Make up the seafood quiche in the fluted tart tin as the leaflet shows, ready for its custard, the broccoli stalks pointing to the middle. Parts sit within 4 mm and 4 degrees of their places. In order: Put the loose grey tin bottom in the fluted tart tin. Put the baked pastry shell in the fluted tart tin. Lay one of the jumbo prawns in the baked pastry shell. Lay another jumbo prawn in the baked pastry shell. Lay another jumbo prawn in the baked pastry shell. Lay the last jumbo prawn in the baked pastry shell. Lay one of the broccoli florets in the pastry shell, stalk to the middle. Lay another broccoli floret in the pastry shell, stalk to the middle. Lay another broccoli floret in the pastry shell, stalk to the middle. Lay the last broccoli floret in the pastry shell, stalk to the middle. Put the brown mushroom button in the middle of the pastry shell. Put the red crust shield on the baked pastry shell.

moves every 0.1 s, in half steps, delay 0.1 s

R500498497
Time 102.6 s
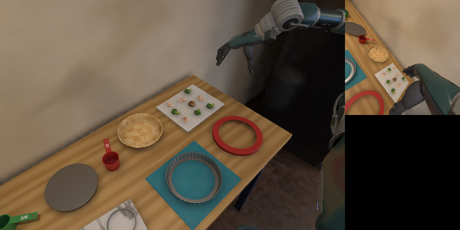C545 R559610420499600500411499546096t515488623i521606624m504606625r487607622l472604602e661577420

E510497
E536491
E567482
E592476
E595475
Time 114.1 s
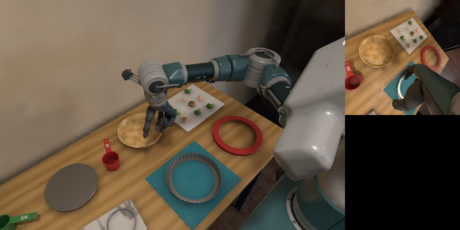C545 R486643371472588461552548571059t515509624i524581625m506585625r490540566l479539560e566594390

R426546458495540506500t500510500i500495500m501488500
R426548458495542506500t500509500i500495500m500493500
R425548456496542505500t500504500i500497500m500495500
R425548456498540507500t500503500i500497500m500497500
R425546456499540508500t500500499i500499500m500499500
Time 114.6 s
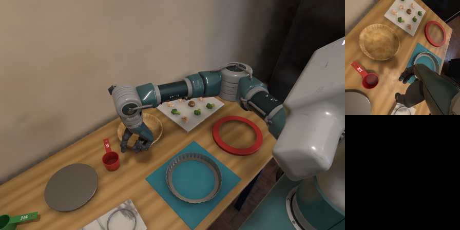C545 R466655361455584470571554546031t515523624i524569625m506570625r490540566l479539560e548602384

R425546456499540508500t500508498i499496499m500496498r500500499l500500499
R425546456499540508500t500501500i500499500m500499500r500500499
R426546458498540507500t500503500i500498500m500498500
R434546462498536507500t501510498i500495499m500494499r500500498l500500498
R443540468500530507500t500500501i500501500m500501500r500500501l500500501
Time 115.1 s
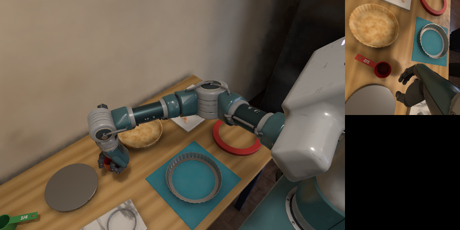C545 R446667352443581487579559518025t515527624i524566625m507567625r490540565l479539559e531610373

R462534476501520504500r500500501l500500501
R475526484501512504500m500504501
R490518493501506502500
R496510495t500499500
hold
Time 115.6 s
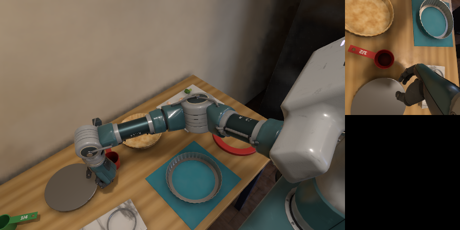C545 R436675347439579497579562505025t515527625i524567625m507567625r490540566l478539560e524615365

hold
R502500499
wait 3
R502508499
R504520499
R506534501498502501500
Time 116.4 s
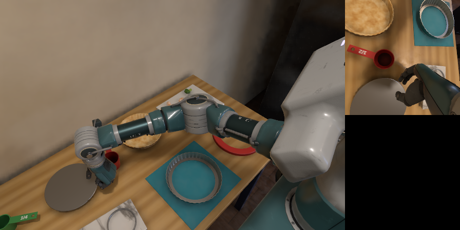C545 R436676347439579497579561505026t515527625i524567625m507568625r490540566l478539560e524615365

R503538500
R496540501
R483532498
R478520497
R475508494t500504500i500498500m500497500
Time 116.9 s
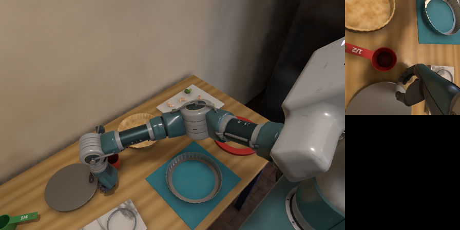C545 R436686348438579497579562504026t515527625i524567625m507568625r490540566l478539560e523619363

R482500496t500506500i500496500m500495500
R490498497i500496500m500495500
Rt500505500i500496500m500495500
Rt500505500i500501500m500495500
R500498497t500505500i500501500m500495500
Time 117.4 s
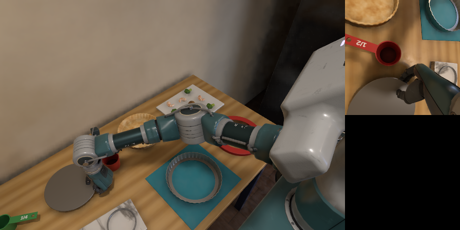C545 R432687347438579497579562504015t515533625i524563625m507562625r490540566l478539560e520619359

Rt500505500m500495500
Rt500505500m500500499
Rt501512496i499494499m499493497r500500499l501500499
Rt503523489i498488496m499487493r500500497l501500497
Rt504531483i498483494m498481490
Ri498484494r500500497l501500497
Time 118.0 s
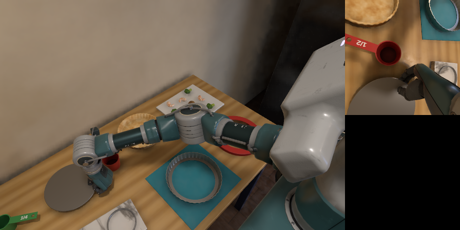C545 R431687347438578497578562504004t515541624i523562625m506559626r490540565l479539559e520619359

Rt504527486i498484494m501481490r500500497l501500497
hold
R503502498500500500500m505482489r500500497l500500498
R502498496500500503500m505482489r500500497l500500498
R500494497500500510500
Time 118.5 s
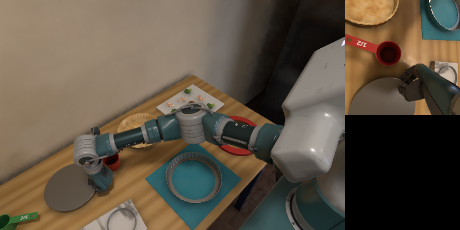C545 R431686347437577497577563503001t514543623i523561624m502557626r490540560l479539554e521619360

R500490500500500520500t503526486r500501498l500501498
R502488499499500528500
R502484499500498533500
R500482497499498536500t503525487r499501499l500501499
R500480497498500537500
